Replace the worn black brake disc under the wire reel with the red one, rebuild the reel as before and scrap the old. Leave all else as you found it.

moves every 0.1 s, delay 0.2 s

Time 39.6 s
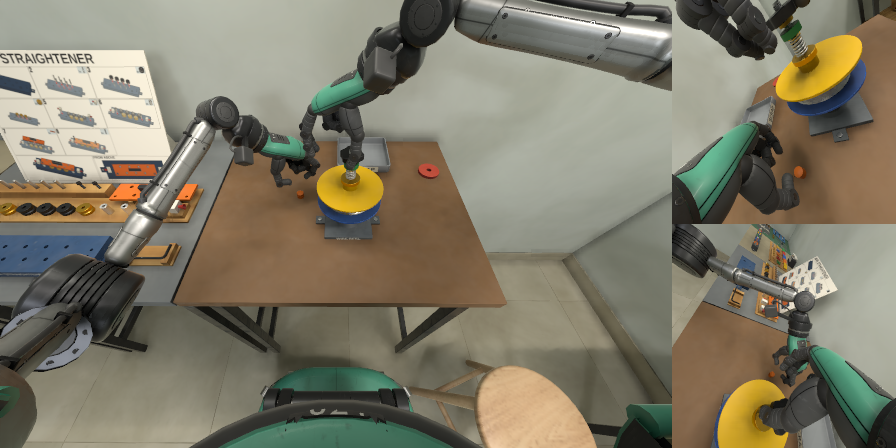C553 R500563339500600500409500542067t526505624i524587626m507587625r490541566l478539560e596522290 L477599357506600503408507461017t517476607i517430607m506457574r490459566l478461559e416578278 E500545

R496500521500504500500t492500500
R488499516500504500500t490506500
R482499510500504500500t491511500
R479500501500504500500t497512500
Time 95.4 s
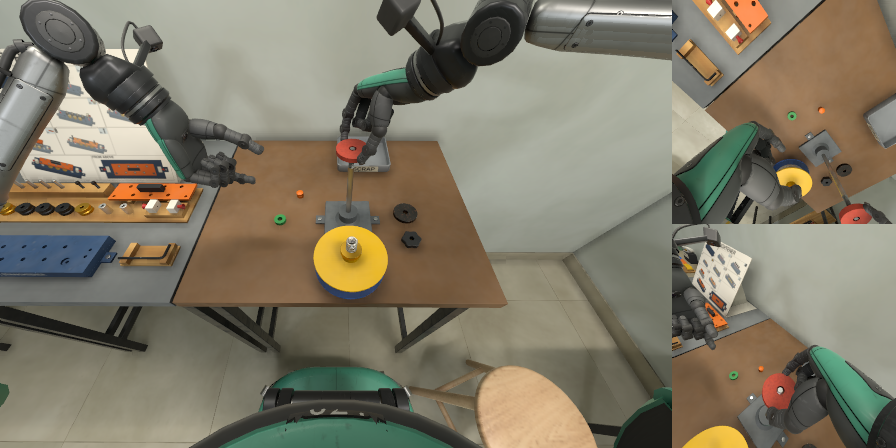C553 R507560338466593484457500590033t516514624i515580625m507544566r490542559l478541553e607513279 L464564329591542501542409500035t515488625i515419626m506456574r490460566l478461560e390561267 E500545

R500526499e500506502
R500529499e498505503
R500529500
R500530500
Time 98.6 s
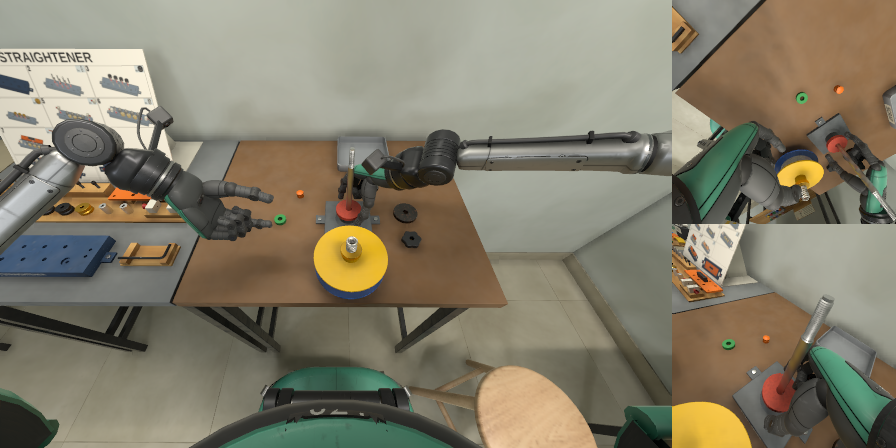C553 R507598337466593484457500590047t515504624i515589625m507544574r490541565l479539559e605527284 L470581311598519501519402500035t515488625i515419626m506456574r490460566l478461560e382565242 E500545

R516488507 L517529482500500493500
R528488512 L520526489500500496500
R538486514e517496481 L522523494
R547483511e521498475 L519517498
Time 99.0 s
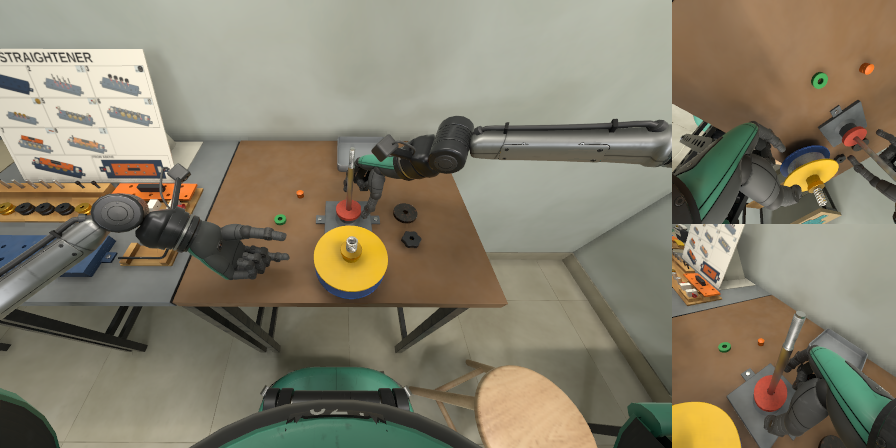C553 R513593340466593484457500590047t515504624i515589625m507544574r490540566l479539559e608525280 L477593304600507501507400500035t515488625i515419626m506456574r490460566l478461560e383569233 E500545

R551481505499501500500t500502500i500497500e523499470 L514511500
R547484498494504502500t500504500i500495500e520502472 L507507500
R538487493489509504500t500504500
R523496488483514506500t500504500i500495500
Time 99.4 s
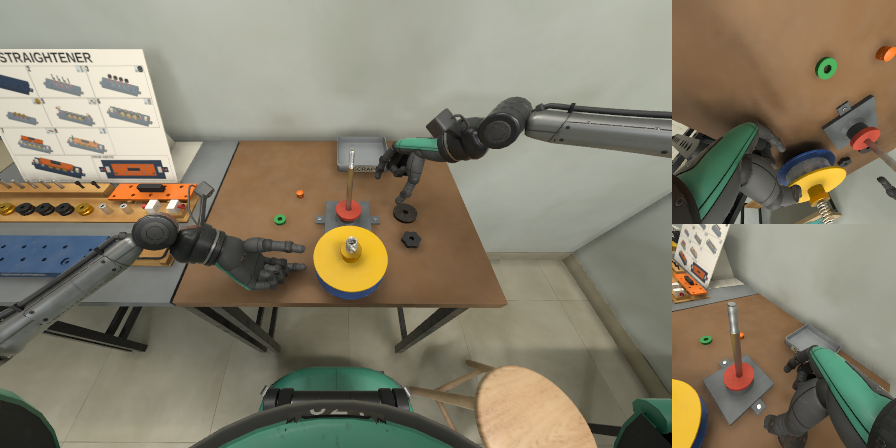C553 R532586343465592482459502591044t515506624i515586625m507544574r490540566l479539559e617525269 L483598304600507501507400500035t515488625i515419626m506456574r490460566l478461560e386574234 E500545

R511500484478518508500t500504500
R505505478473522510500t500504500
R504507474469526512500t500504500i500496500m500500499r500500499
R504507471466528513500t500501500i500499500m500500501r500501500
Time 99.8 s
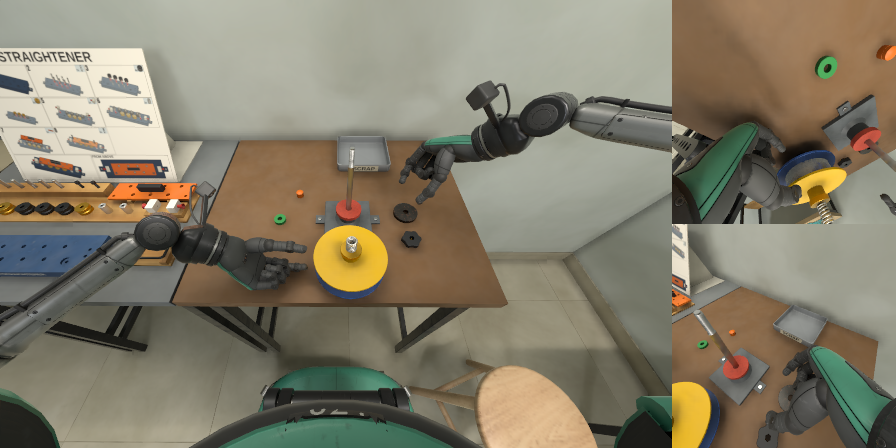C553 R539585336449580467481526594037t515511624i515582625m507544574r490540566l479539559e621526263 L483598303600507501507400500035t515488625i515419626m506456574r490460566l478461560e386574234 E500545

R504507470465528513500i500501500m500500501e507504484
R504507469466528512500e507504482
R504507469466528512500i500501500
R504508468466528513500
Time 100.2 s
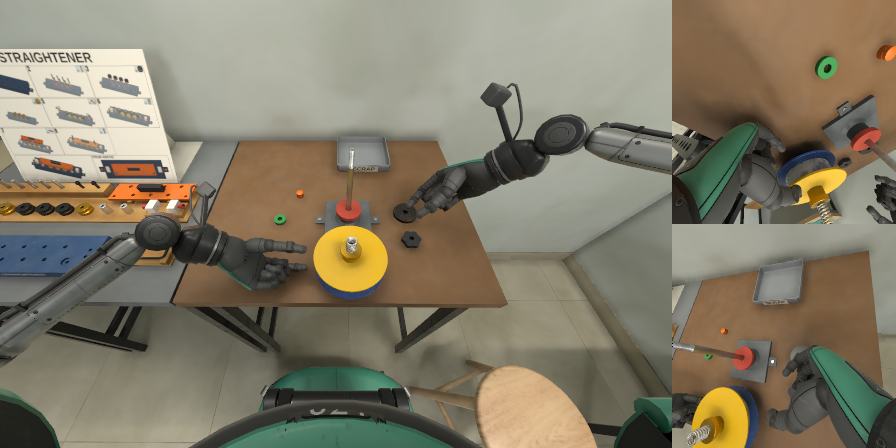C553 R539587324422550462507567574035t515512624i515581625m507544575r490541566l479539559e624528256 L483598304600507501507400500035t515488625i515419626m506456574r490460566l478461560e386574234 E500545

R504507468466528513500r500499500
R503506470469526512500
R501506473472523510500
R498507477477518508500
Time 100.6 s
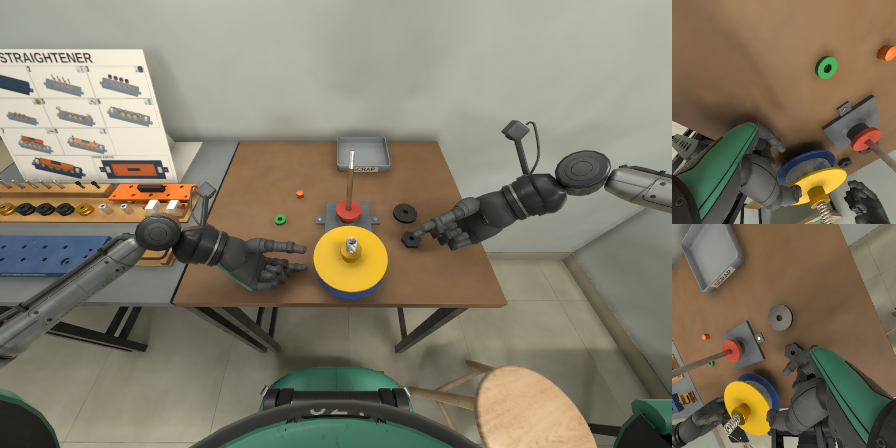C553 R540588312404520480514594531035t515512624i515581625m507544575r490540566l479539559e628532244 L483598303600507501507400500035t515488625i515419626m506456574r490460566l478461560e386574234 E500545

R494509482482514507500
R486515489488509505500
R479520495494505502500
R478519498
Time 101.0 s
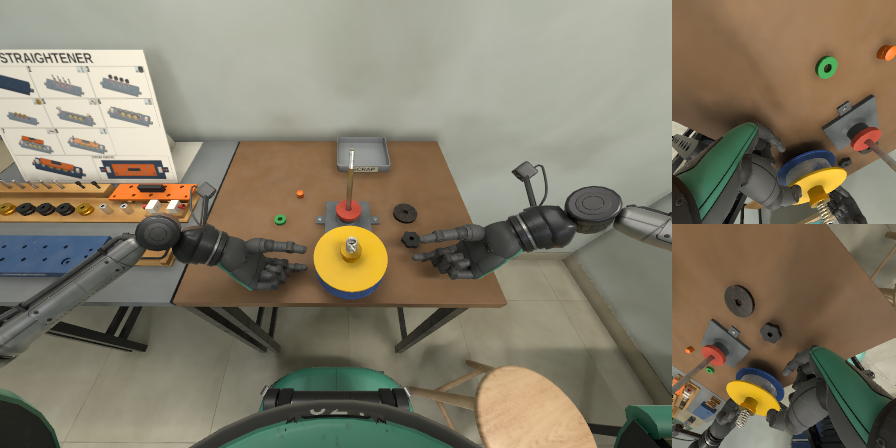C553 R538592305400507498507600502035t515512624i515581625m507544575r490540566l479539559e629534239 L483598303600507501507400500035t515488625i515419626m506456574r490460566l478461560e386574234 E500545

R483514499500500500500
R491508499
hold
hold
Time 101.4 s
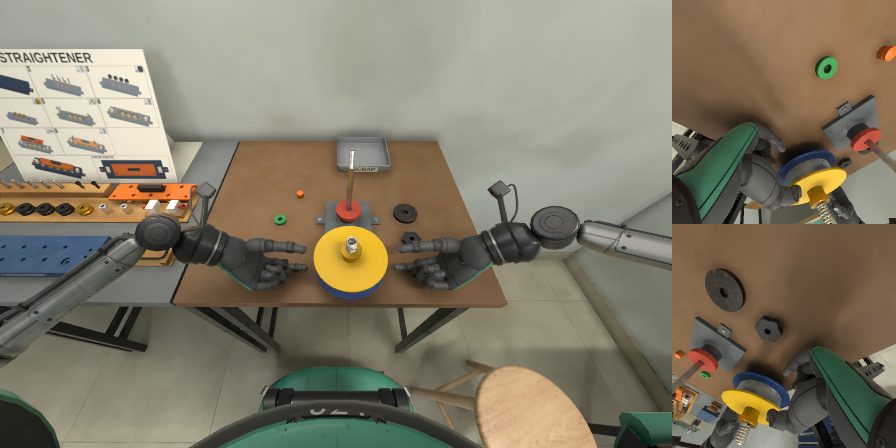C553 R531598304400507499507600500035t515512624i515581625m507544575r490540566l479539559e628534245 L483598303600507501507400500035t515488625i515419626m506456574r490460566l478461560e386574234 E500545

hold
R494499501 L506500500
R487499500 L513500500
R481500500 L519499500
R479500499 L521499500
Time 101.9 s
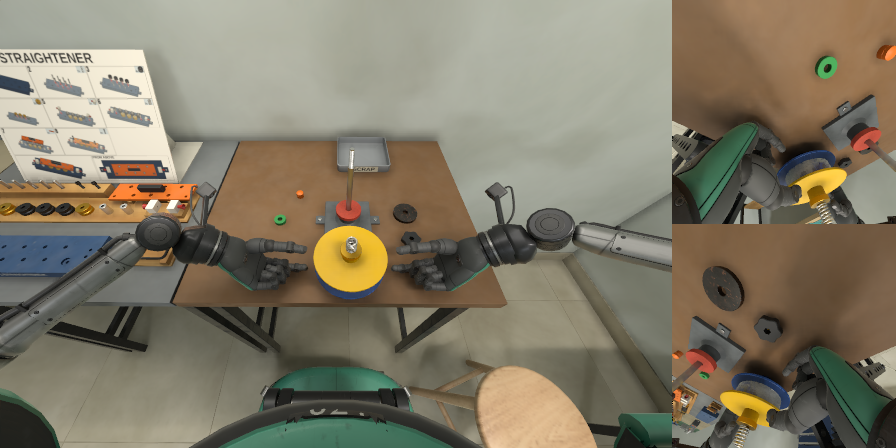C553 R529598305400507499507600500035t515512624i515581625m507544575r490540566l479539559e627534248 L485598303600507501507400500035t515488625i515419626m506456574r490460566l478461560e387576235 E500545

R480500500 L521500500
R483500500 L517500500
R490500500 L509500500
hold
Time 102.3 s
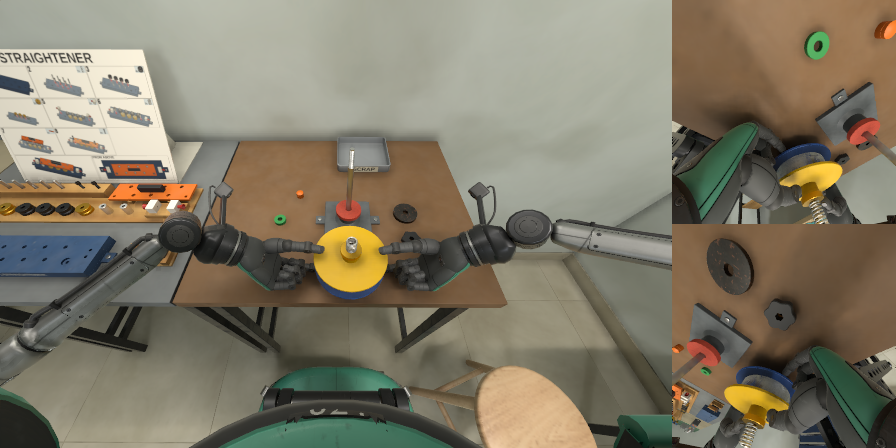C553 R521599304400507499507600500035t515512624i515581625m507544575r490540566l479539559e625534254 L493598304600507501507400500035t515488625i515419626m506456574r490460566l478461560e392580239 E500545

hold
R500499499t500503500i500497500 Lt500497500i500503500
Rt500508500i500492500 Lt500491500i500508500
Rt500502500i500498500 Lt500498500i500502500
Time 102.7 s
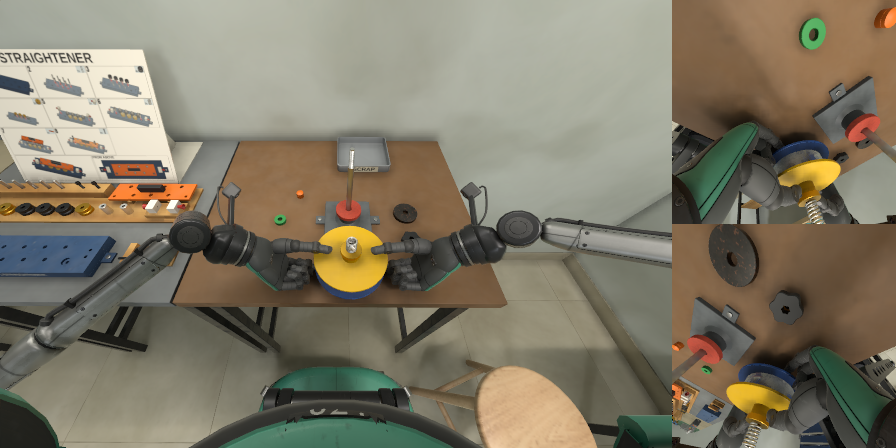C553 R519599304400507499507600500035t515512624i515581625m507544575r490540566l479539559e625534255 L494598304600507501507400500035t515488625i515419626m506456574r490460566l478461560e392581239 E500545

R500500500t501506499i501494499m500500498r500501499l500500499 Lt500494499i501506499m500500499r500500499l501500499
Rt500503500i500496500m499500500r500501500l501500500 Lt500497500i500505500m500500501r500500501l501500500
Rt500504500i500495500l500500501 Lt500496500r500500501
Rt500503500i500502500m500500501r500500501l500500501 Lt500496500i500499500m500500501
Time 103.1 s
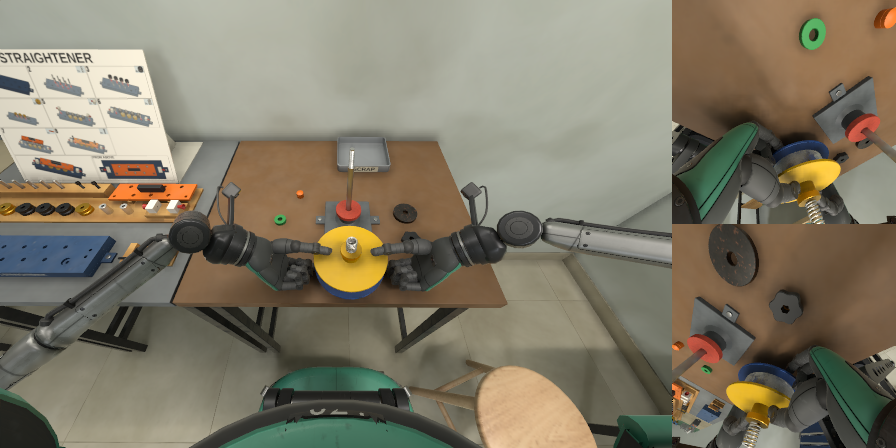C553 R519598304400507499507600500026t515518624i515575625m506544574r490540566l479539559e625534255 L494598304600507501507400500025t515481624i515426625m506456574r490460566l479461559e392581239 E500545

Rt500501500i500498500 Lt500497499i501503499m500500499r500500499
Rt500504499i500493499m500500499r500500499l500500499 Lt500494499i501508499m500500497r500500497l500500498
Rt500509498i501488498m500500497r500500497l501500497 Lt501490498i501511498l500500497
Rt500509498i501488498m500500497 Lm500500497r500500497l501500497
Rt500510499i501488498m500500497r500500497l501501497 Lt501488498i501511498m500500497r500500497l501500497
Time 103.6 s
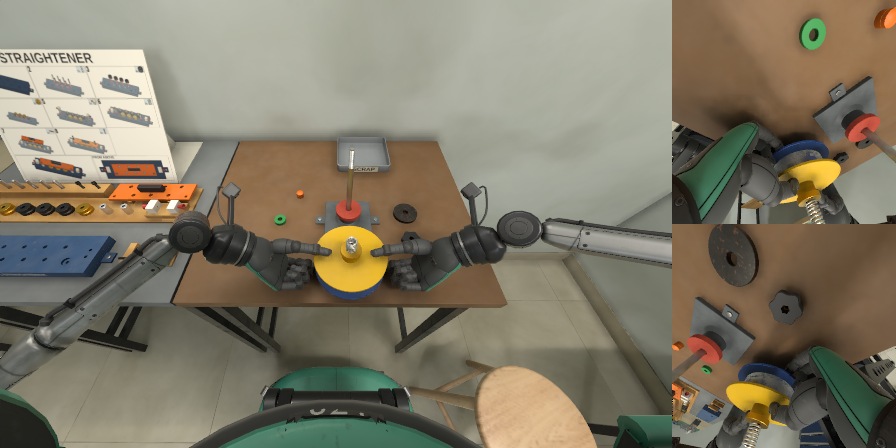C553 R519599304400507499507600500021t515522624i515573625m506544574r490541566l478539559e625534255 L494598304600507501507400500021t515478624i516428625m507456573r490460565l479461558e392581239 E500545

Rt501509499m500500497r500500497l501500497 Li501511498m500500497r500500497
Rm500500497r500500497l500500498 Lm500500497r500500497l500500498
Rt501509498m500500497r500500497l500500498 Lm500500497r500500497l500500498
Rm500500497r500500497l500500498 Lt500489498m500500497l500500498
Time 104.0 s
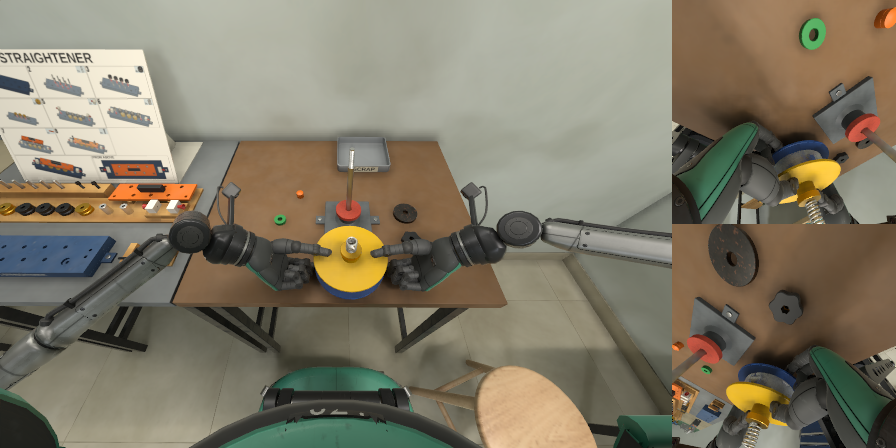C553 R519599304400507499507600500020t515523624i515572625m506544569r490540562l479539555e625534255 L494598304600507501507400500020t515477624i515428625m507456569r491460561l479461555e392581239 E500545

Rm500500497l500501498 Lm500500497r500499497l500499498
Rm500500497r500501498l500501498 Lt501489498m500500497
Rm500500497 Lm500499498l500499499
R500499500m500501498r499501498l500501499 L501499500m500499498r499499499l500499499
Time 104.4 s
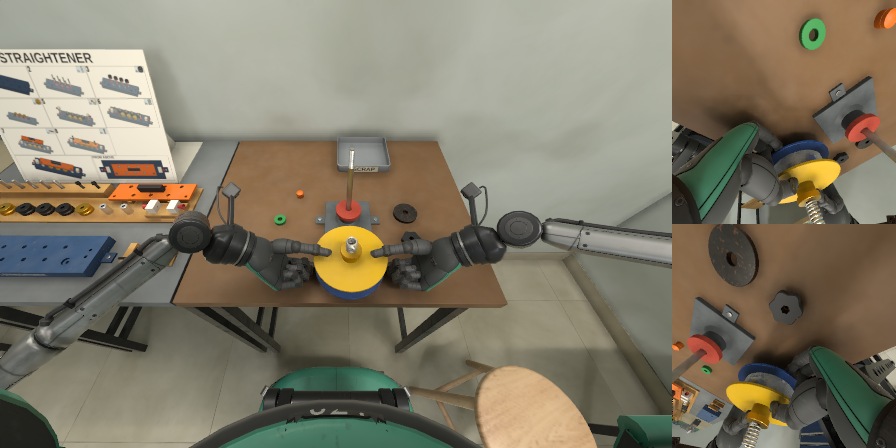C553 R519599304400507499507600500020t515523624i515572625m506544566r490540558l479540553e625534255 L494598304600507501507400500020t515478624i515428625m507456565r491459558l479460552e392581239 E500545

R500495500r499501499l500501499 L501495500l500499499
R500488500m500501499r500501499l500501499 L500488500r499499499l500499499
R500476500r500501499 L500476500t500491498r500498499
R500465500t500505499r500501499 L501464500t500494498i501515497
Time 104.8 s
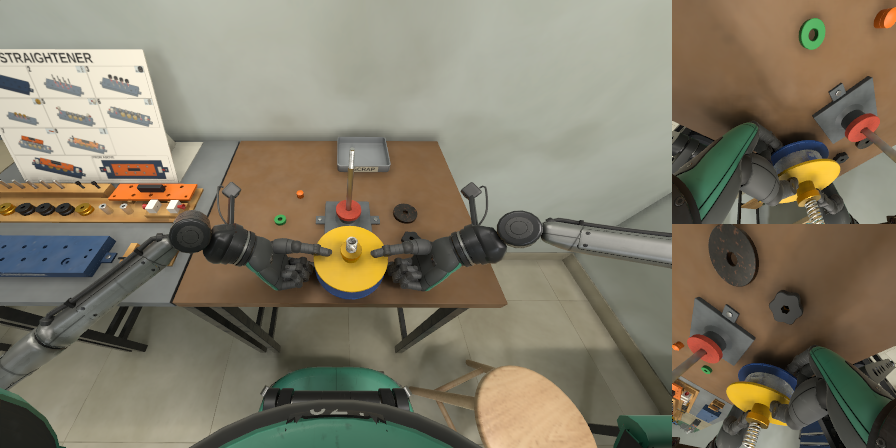C553 R519598304400507499507600500020t515525624i515574626m506545563r490542557l478541551e625534254 L494598303600508501508400500019t515475624i515426626m507455563r490459556l478459551e392580240 E500545

R500456500i502485497 L501455499t500495499
R499452501 L500451501i502515497
R499450505r500501500 L500449505
R499450509t500506499 L501449509t501494499
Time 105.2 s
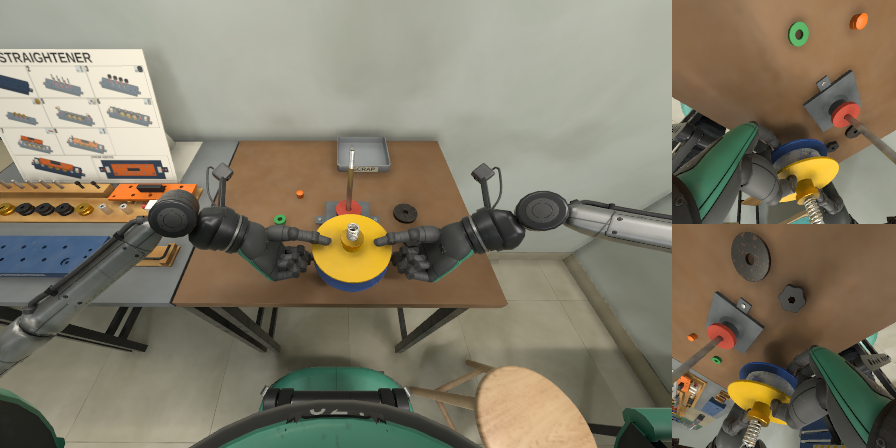C553 R519584304400507499507600500020t515525624i515575626m506545562r490542556l478542551e627531249 L494583304600508502508400500019t515475624i514425626m507455563r490457556l478458551e391578246 E500545

R500451514e499488505 L501451514
R500453517e496486511 L501453517
R499455519t501506499e495486514 L501454519
R499458520e494487515 L501457520
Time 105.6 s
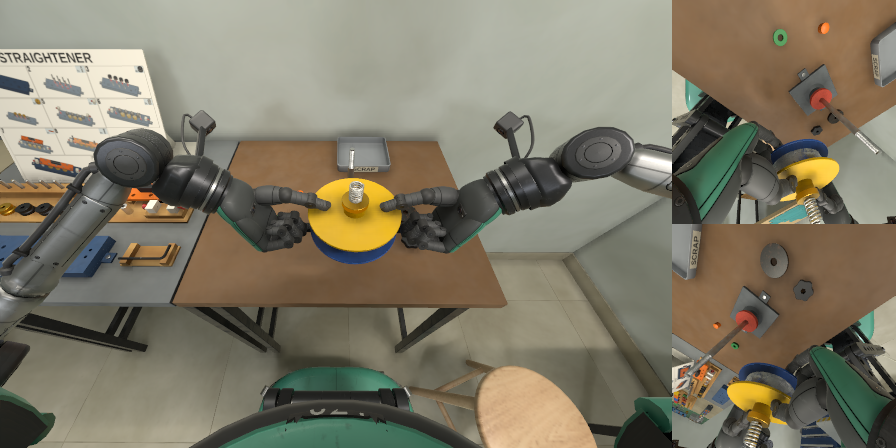C553 R519564309400507499507600500020t515525624i515574626m506545562r490543556l478542551e626527250 L494564308600508501508400500019t515475624i515425626m507455563r490457556l478458551e395575259 E500545

R500464523e492487517 L501463523
R500471527e490486519 L501470526500500499500
R499479532 L500478531
R499485536 L500484536t501495499
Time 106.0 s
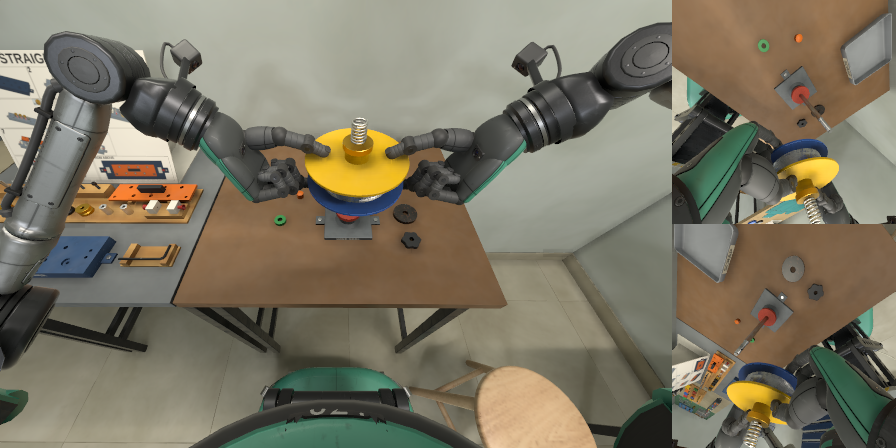C553 R519549318400507499507600500020t515525624i515574626m506545562r490543556l478542551e623522257 L494549317600508501508400500019t515474624i515425625m507455563r490457556l478458551e400569272 E500545

R499490537 L500490537
R500495533 L500494534
R500497524 L500497524
R500498515 L500498515
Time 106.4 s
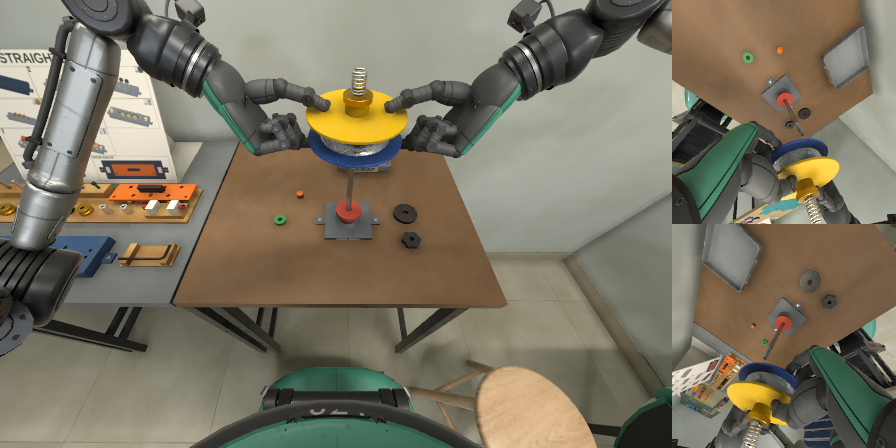C553 R519543332400507499507600500020t515525624i515574626m506545562r490543556l478542551e618519266 L494543331600508501508400500019t515474624i515425625m507455563r490457556l478458551e406565280 E500545

R499498506 L500498506
hold
hold
hold
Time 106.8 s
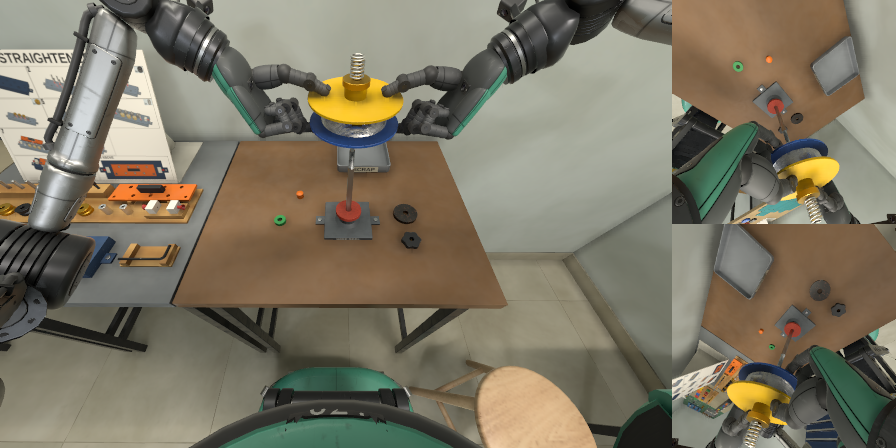C553 R519543338400507499507600500020t515525624i515574626m506545562r490543556l478542551e616518269 L494543337600508501508400500019t515474624i515425625m507455563r490457556l478458551e408564282 E500545

hold
R500502498 L501503498500500499500
R500506498500500499500 L501507497
R500509497 L501509497500500499500
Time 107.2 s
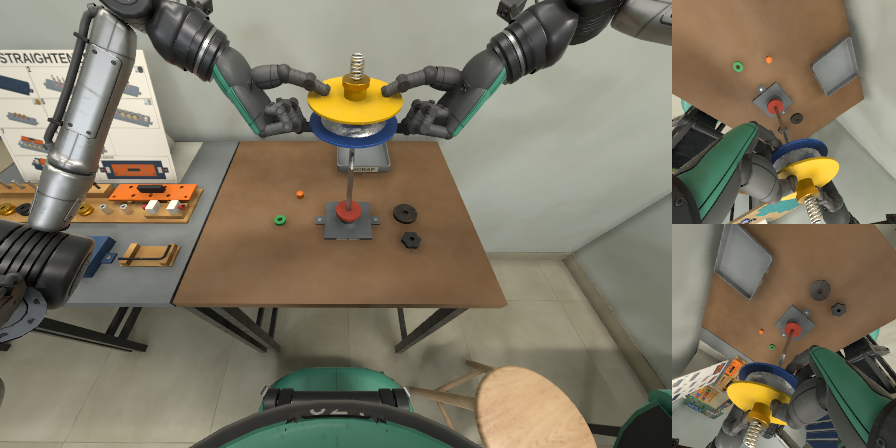C553 R519543338400507499507600500020t515525624i515574626m506545562r490543556l478542551e616519269 L494543337600507501507400500019t515474624i515425625m507455563r490457556l478458551e407564282 E500545

R500508497 L501508498
R500508498 L501508498
R500507498e501499500 L501507498
R500506499 L500506499
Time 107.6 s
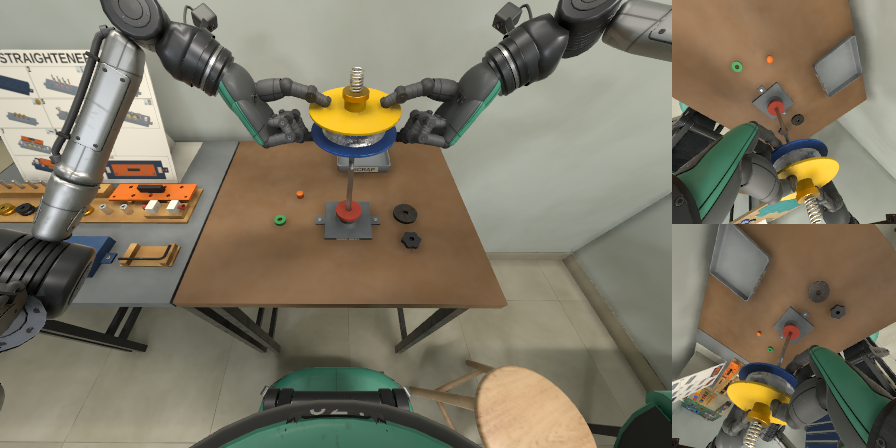C553 R519547338400508499508600500020t515525624i515574626m506545562r490543556l478542551e616520269 L494548337600507501507400500019t515474624i515425625m507455563r490457556l478458551e407566280 E500545

R499504499 L500505499
R499502499
hold
hold
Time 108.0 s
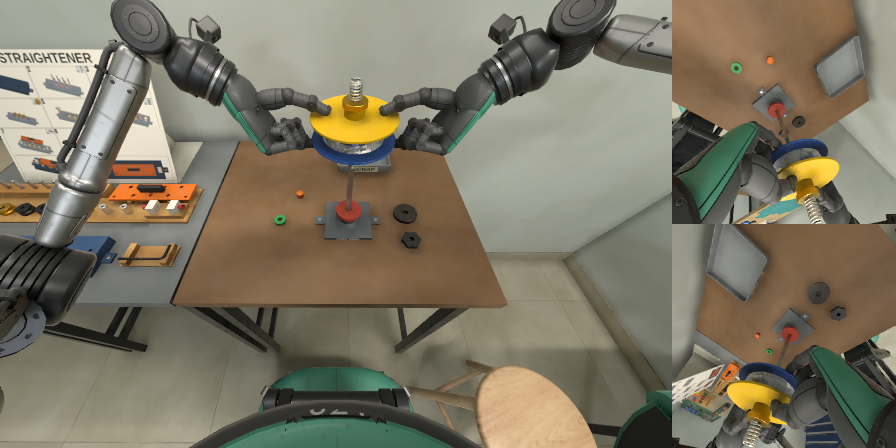C553 R519550338400508499508600500020t515525624i515574626m506545562r490543556l478542551e616520269 L494550337600507501507400500019t515474624i515425625m507455563r490457556l478458551e406568278 E500545

hold
R500502498 L500502498
R500507498 L500507498
R500514499 L500513499
R500517499 L500517499
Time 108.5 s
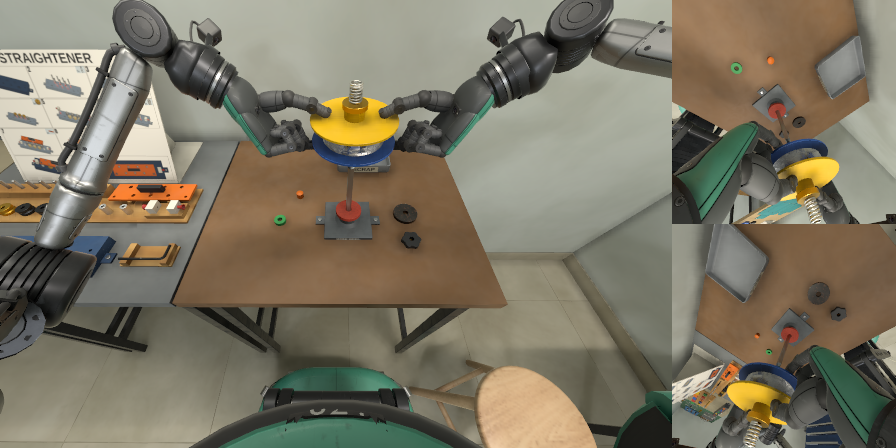C553 R519552337400508499508600500020t515525624i515574626m506545562r490543556l478542551e617520269 L494552337600507501507400500019t515474624i515425625m507455563r490457556l478458551e406568278 E500545

R500519499 L500519499
R499519498 L500519499
R500518499 L500518499i501515497
R500518498 L500518498
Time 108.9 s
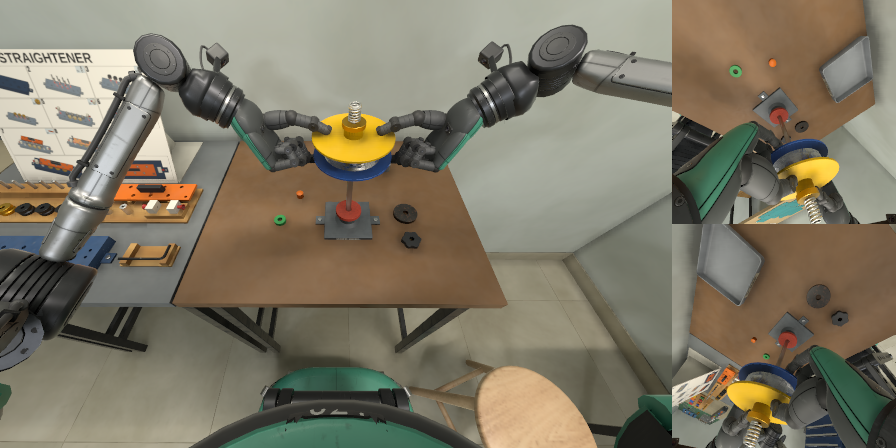C553 R519560338400508499508600500020t515525624i515574626m506545562r490543556l478542551e617523269 L494560337600506501506400500019t515475624i515425625m507455563r490457556l478458551e405572275 E500545

R500515499 L500515498
R499510498 L500511498
R500504498
hold
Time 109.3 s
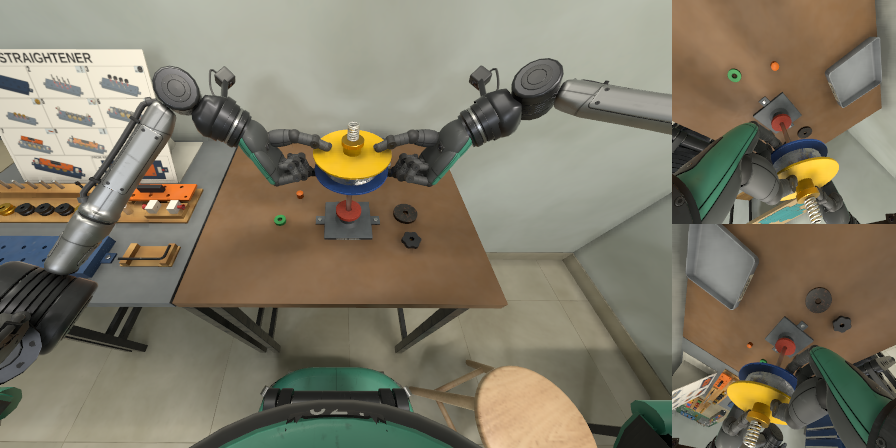C553 R519567338400508499508600500020t515525624i515574626m506545562r490543556l478542551e617525270 L494567337600506501506400500019t515475624i515425625m507455563r490457556l478458551e405574272 E500545

R500498499
hold
Rt500504499i501489498 L500498499t500496499i501512498
R500500498t500501500i500496500 L500500499t500499500i500504500
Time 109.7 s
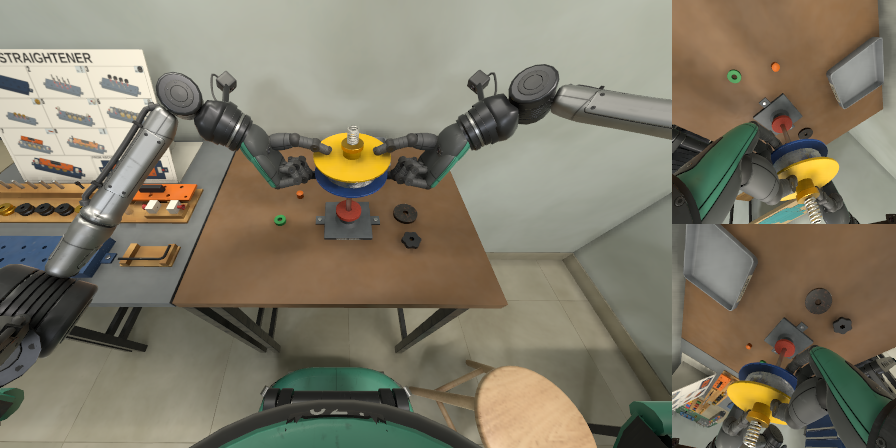C553 R519567338400508499508600500020t515525624i515574626m506545562r490543556l478542551e617526270 L494567337600506501506400500019t515475624i515425625m507455563r490457556l478458551e405574272 E500545

R500502498t500499500i500501500e499497501 L500502499t500501500i500499500
R500503499t500498500 L501503498t500502500
R499502499t500497500i500498499 L501503498t500503500i500502499
R500502498t500497500i500495500 L501502498t500503500i500505500
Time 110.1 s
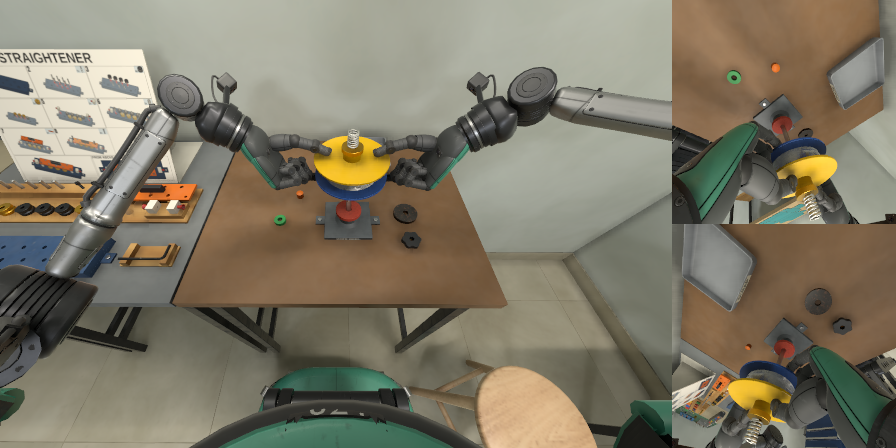C553 R519568338400508499508600500024t515525624i515583626m506545562r490543556l478542551e616525270 L494568337600506501506400500024t515475624i514417626m507455563r490457556l478458551e405575271 E500545

R500503498t500492501i501497500m500499502r500499501l500499501 L500503498t500508500i500503500m500500502r500501501l500501501
R500503498t500487501i501501500m500499506r500500503 L500503498t500514500i501499500m500501506r500501502
R500503498t500483501i501506500m500498507r500499504l501498505 L500503498t500518500i501494500m500502507r500502506l500501504
R500503498t500485500i500505500m500499507r500499503l500499503 L500502499t500515500i501495500m500501507r500501504
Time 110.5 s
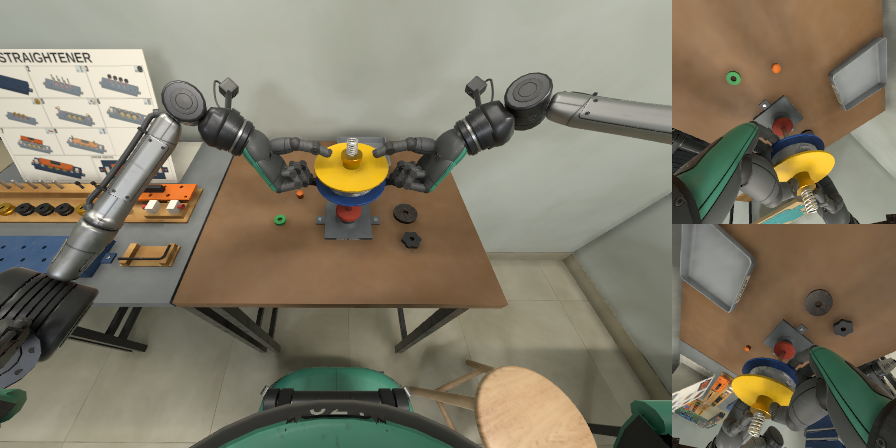C553 R519570338400508499508600500036t515516625i515590625m506544565r490543557l478541552e616526270 L494570337600506501506400500036t515484624i514409625m507456565r490458557l478459551e405575271 E500545

R500504499m500500505r500497504l501499505 L500503499i501499501m500500505r500503504l501501506
R500507499i499496501m500501504r500498504 L500507499i500504502m500499504r500502503
R500512499i499493502r500498503l501499504 L499512499i500507502r500501503l501501504
R500516499i499491502r500500502l500500502 L499517499500500501500i500511502l500500502
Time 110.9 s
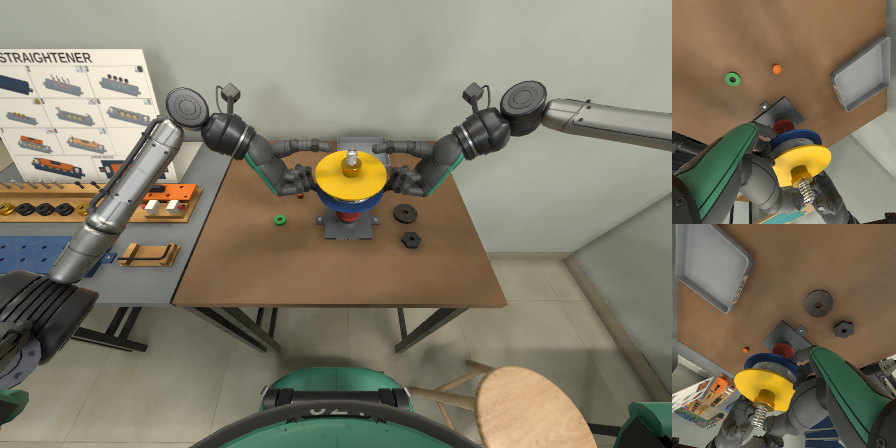C553 R519573338400507499507600500055t515502625i515601624m506543573r490540563l479539557e616527271 L494573337600506501506400500056t515498624i516397624m507457573r490461563l479461558e405576270 E500545

R500518499i500489502r500500502 L499519499i500512502r500500502l500500501
R499519499500500500500i500488502l500500501 L499519500i500511502r500499501
R500518500i500489502 L499518499i499511502r500499501
R503513500i500489502 L496512499r500499501
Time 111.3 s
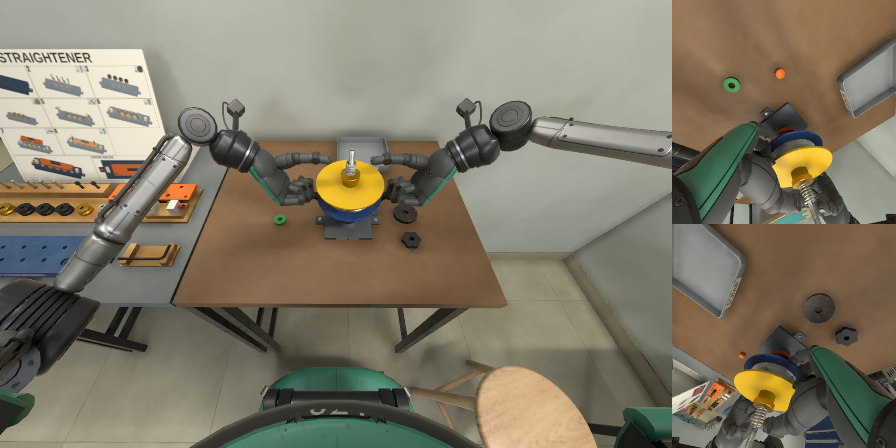C553 R519581338400507499507600500054t515501625i515598625m506544574r490540565l479539559e615530272 L494581337600506501506400501054t515499624i516402625m507456574r490461565l479461559e405578267 E500545

R508509499 L491508499500500501500i500507501
R517505499i500500499 L482504500i500499500
R524502500i500503499 L476502500i500496499
R524500500i500504499e507498489 L476500500
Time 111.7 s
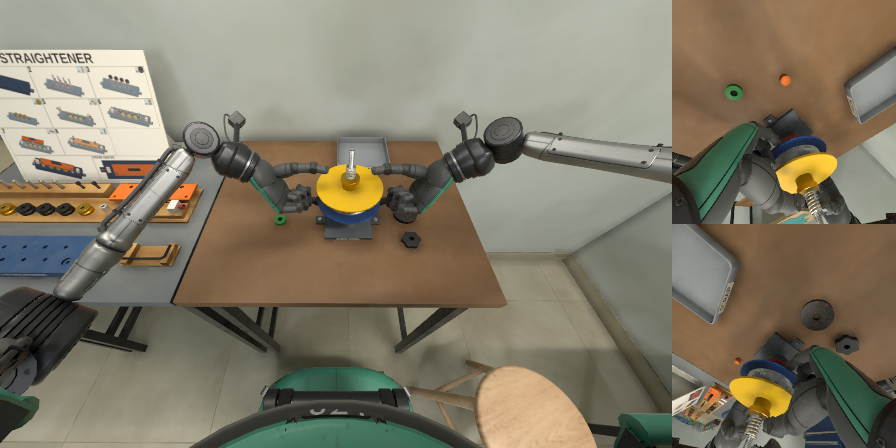C553 R522585338400507499507600500049t515501625i515587626m506544574r490540566l479539560e616532271 L491584337600507501507400500049t515499624i515412626m507456574r490460566l479461559e403579265 E500545

R519499499i500503500 L481500499
R510499499i500502500 L489499500
R504500500
hold
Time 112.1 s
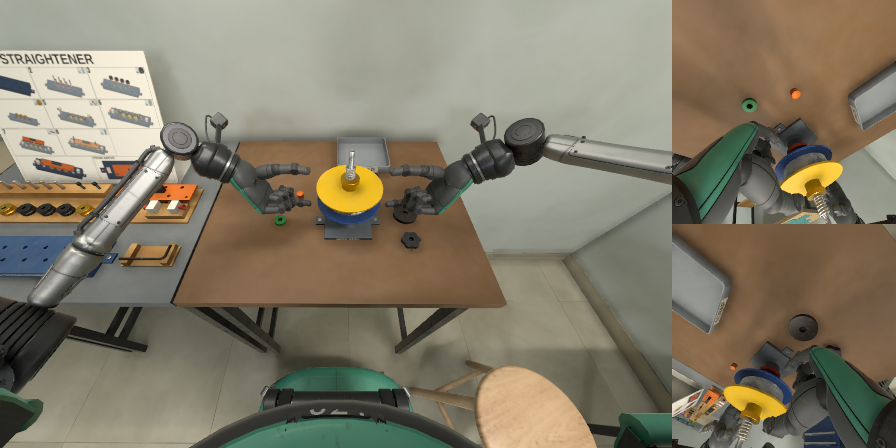C553 R530585338400507499507600500052t515501625i515592626m506544574r490540566l479539560e618532268 L483585337600507501507400500051t515499624i515408625m507456574r490460566l479461559e400578263 E500545

hold
hold
Rt500498500i501502500m500500505
Rt500494500i504507500m499504522
Rt500490499i506511499m499527543
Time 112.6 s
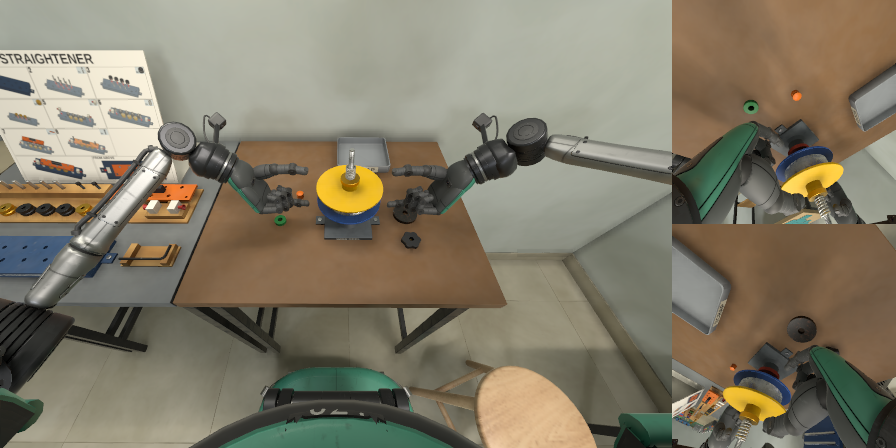C553 R530585338400507499507600500052t515501625i515592626m506544574r490540566l479539560e618532268 L483585337600507501507400500051t515499624i515408625m507456574r490460566l479461559e400577263 E500545

Rt500489498i507510498m500552543
Ri505506499m501554525
Rm501533506
Ri501501500m501516500
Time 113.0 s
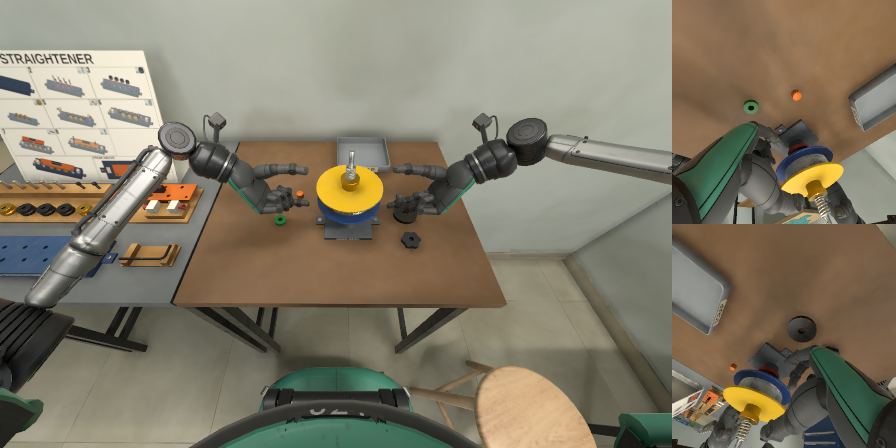C553 R530585338400507499507600500088t515490623i522604624m505581624r490540566l479539560e618532268 L483585337600507501507400500051t515499624i515408625m507456574r490460566l479461559e400577263 E500545

hold
hold
hold
hold
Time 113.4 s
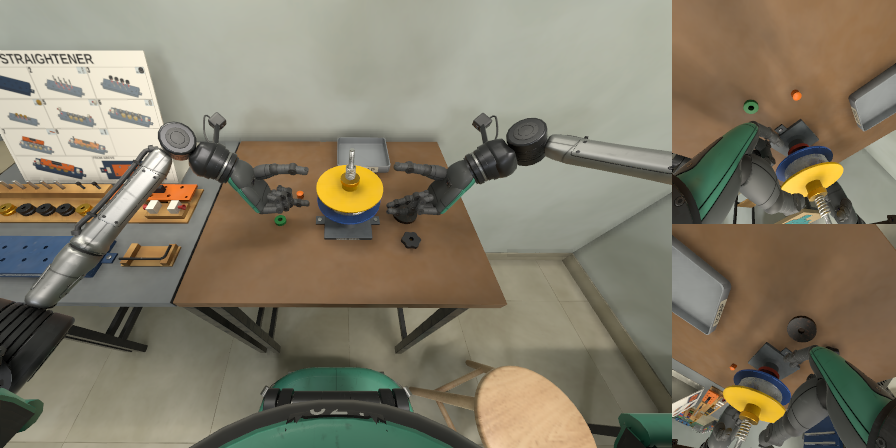C553 R530585338400507499507600500096t515488623i524606624m506607626r490540566l479539560e618532268 L483585337600507501507400500051t515499624i515408625m507456574r490460566l479461559e400578263 E500545

hold
Lt500501500i500499500
Lt500504501i500495500
Lt500509500i500490499
Lt500511499i500489498
Lt500509498
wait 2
